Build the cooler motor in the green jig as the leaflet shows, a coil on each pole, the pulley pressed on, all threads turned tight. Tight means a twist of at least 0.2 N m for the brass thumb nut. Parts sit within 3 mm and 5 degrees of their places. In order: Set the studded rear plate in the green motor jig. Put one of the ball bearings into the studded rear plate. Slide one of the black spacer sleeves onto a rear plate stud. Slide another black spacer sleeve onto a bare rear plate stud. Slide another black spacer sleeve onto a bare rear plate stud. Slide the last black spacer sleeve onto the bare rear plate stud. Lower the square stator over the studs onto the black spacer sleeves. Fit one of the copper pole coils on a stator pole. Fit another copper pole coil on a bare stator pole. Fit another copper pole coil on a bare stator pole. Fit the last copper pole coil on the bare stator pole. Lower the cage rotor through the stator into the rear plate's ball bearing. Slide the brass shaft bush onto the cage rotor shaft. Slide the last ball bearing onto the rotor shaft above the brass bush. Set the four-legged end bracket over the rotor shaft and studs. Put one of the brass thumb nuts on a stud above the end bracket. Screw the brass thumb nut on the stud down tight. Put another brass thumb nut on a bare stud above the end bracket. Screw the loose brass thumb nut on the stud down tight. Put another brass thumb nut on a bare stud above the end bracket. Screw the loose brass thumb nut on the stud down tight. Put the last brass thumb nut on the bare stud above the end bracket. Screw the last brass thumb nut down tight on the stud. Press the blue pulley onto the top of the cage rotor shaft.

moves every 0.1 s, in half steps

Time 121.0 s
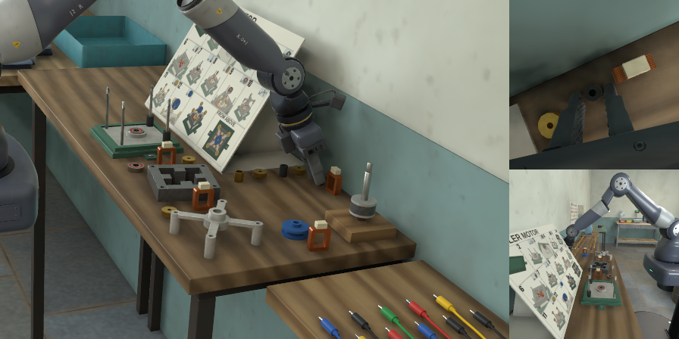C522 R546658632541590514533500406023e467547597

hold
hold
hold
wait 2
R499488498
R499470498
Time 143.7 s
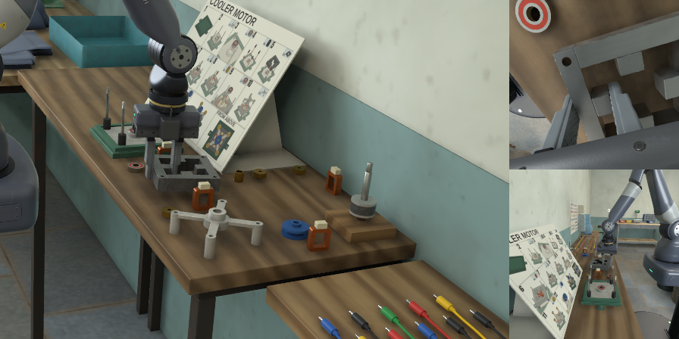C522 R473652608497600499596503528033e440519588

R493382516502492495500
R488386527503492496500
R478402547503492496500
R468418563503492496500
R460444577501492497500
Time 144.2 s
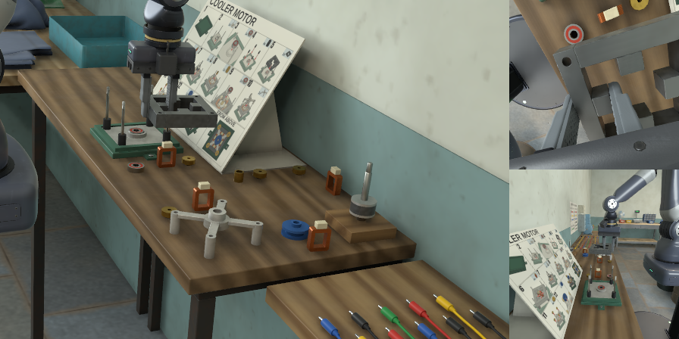C522 R468627617498600499594503535033e420510581

R455468589503492496500
R452484595503492496500
R451488593503492496500
R451492593503492496500
R451494593503494496500
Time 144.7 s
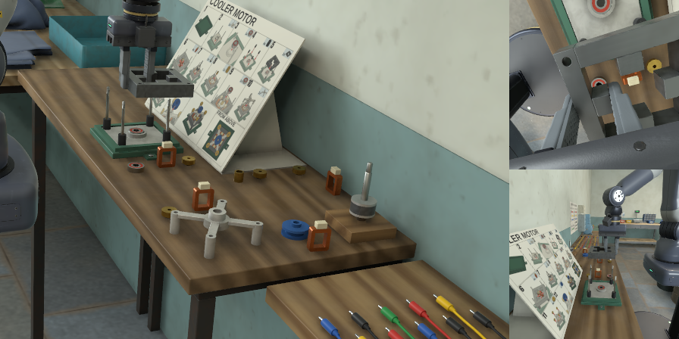C522 R454624642498600498591503542033e417511590

R453502589503494496500
R458510578505494497500
R474518548
R492520518
R501510502503500496500
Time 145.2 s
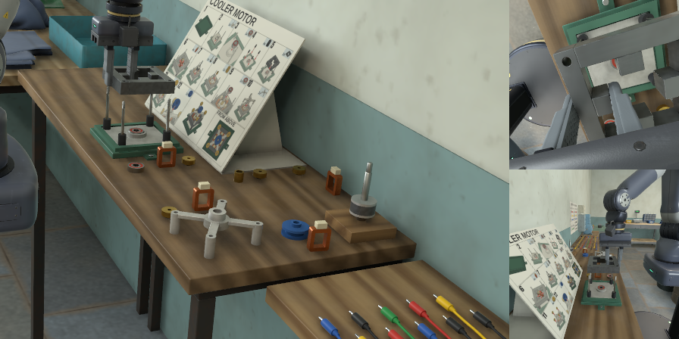C522 R445630658497600499589503546033e417515602

hold
hold
R502490499503500494500
hold
R501494497
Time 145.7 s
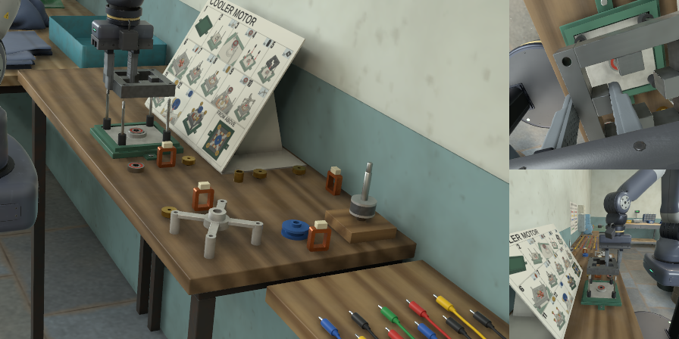C522 R446631658498600499589502546033e417516602

R501500497
R501504497503500496500
R499504498
R499502498
R501502497
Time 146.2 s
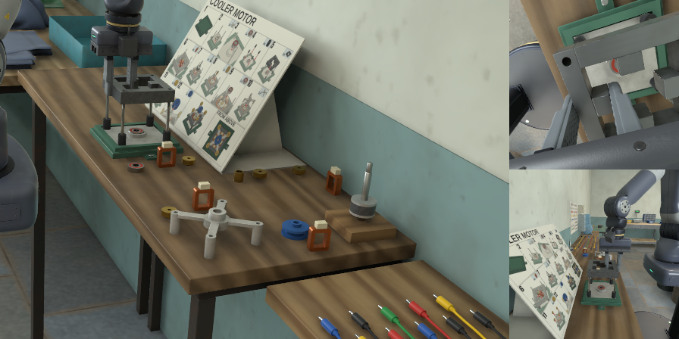C522 R446634658499600500589501546033e418517604

R501498497
R501494497
hold
hold
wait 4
R501504497
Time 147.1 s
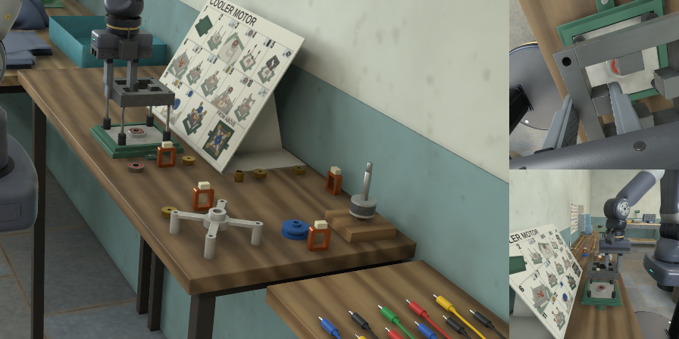C522 R446635658499600500589501546033e419517605

R501520497
R501530497
R502530499
R501528497
R499526498
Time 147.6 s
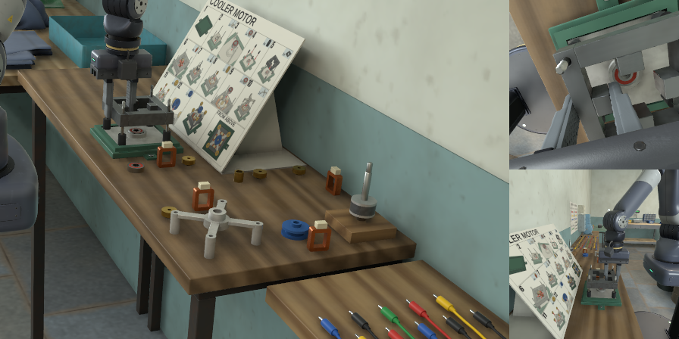C522 R446646658498600500589502546033e422521610

R499516498
R501506497
R501498497
hold
hold
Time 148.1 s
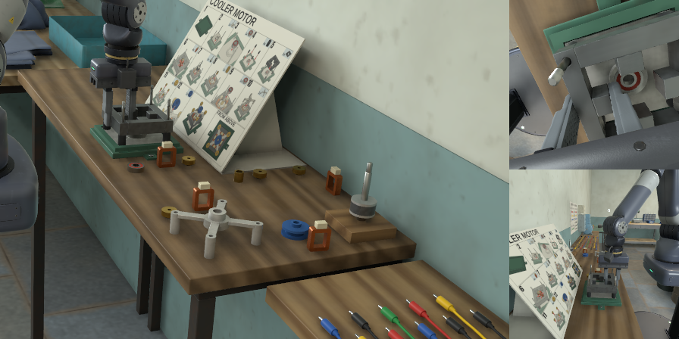C522 R446649658499600500589501546033e423523613

hold
R502496499502500499512
hold
R498498496
hold
hold
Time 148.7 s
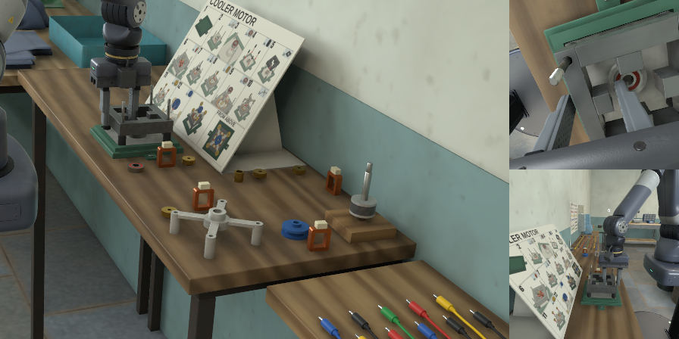C522 R446649658499600500589501546045e423523613

hold
R501498497
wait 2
R499478498
R499454498
R502428495499504498500
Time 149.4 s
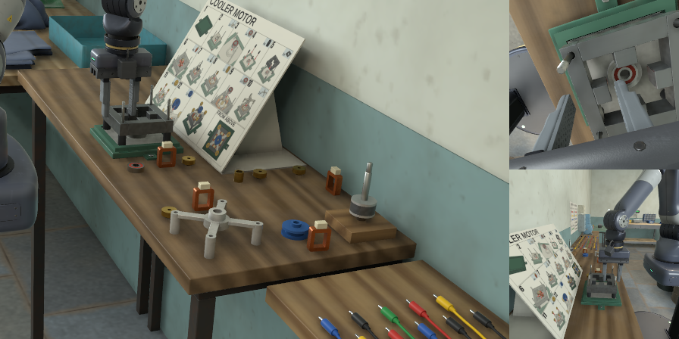C522 R446643658499600500589501545045e422521610

R508412489501512497491
R524410473503522496500
R544426451504530495500
R558458436503534494500
R568482428503536494500
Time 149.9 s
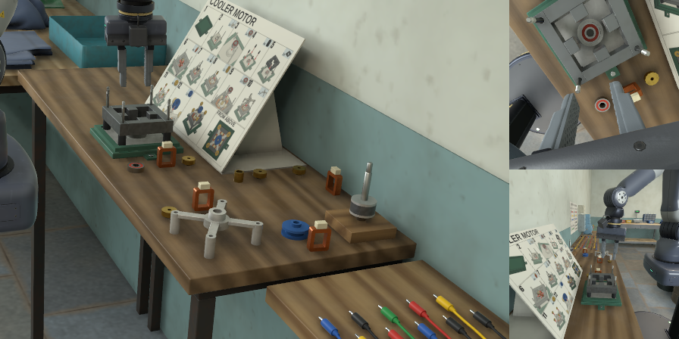C522 R456625647504600503597495522036e417512594

R572498431506536494500
R572506436506536494500
R573506446506536494500
R577506453506536494500
R581506460506536494500
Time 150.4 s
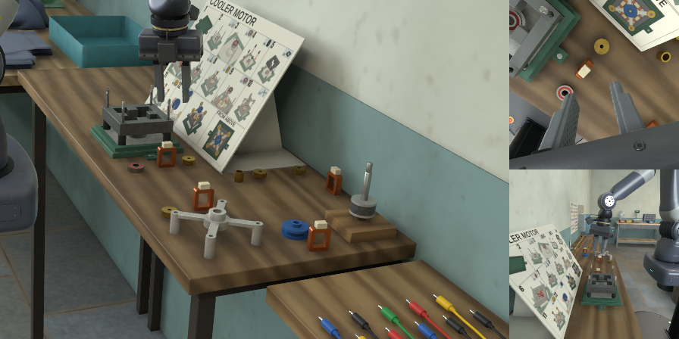C522 R477627632510599506599491488036e422512587

R585506467506536494500
R584506474508534493500
R584504479508534493500
R584504483509534495500
R586504487509536495500
